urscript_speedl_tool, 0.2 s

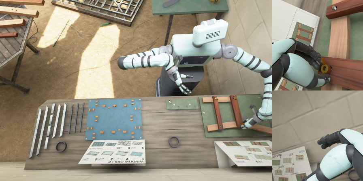R 270 800 334, 91 35 -22, -24 1 -97, 81, tips 13 -10 103, 18 89 104, 3 90 105. L 753 1197 168, 9 99 10, 64 -14 75, 20, tips 13 -23 105, 20 -56 105, 5 -55 105. Base. Camera 2136, -5 93 36, 100 5 0

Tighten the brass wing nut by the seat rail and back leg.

speedl(in_tool([0.000, 0.001, 0.002, 0.00, 0.00, 0.00]), a=5) # right
rq_move(0) # right
set_thumb([0.000, 0.000, 0.000]) # right
set_index([0.000, 0.000, 0.000]) # right
set_middle([0.000, 0.000, 0.000]) # right
speedl(in_tool([0.002, -0.009, 0.000, 0.03, -0.27, 2.15]), a=5) # left
rq_move(193) # left
set_thumb([0.000, 0.000, 0.000]) # left
set_index([0.000, 0.000, 0.000]) # left
set_middle([0.000, 0.000, 0.000]) # left
set_base([0.000, 0.000, 0.00])
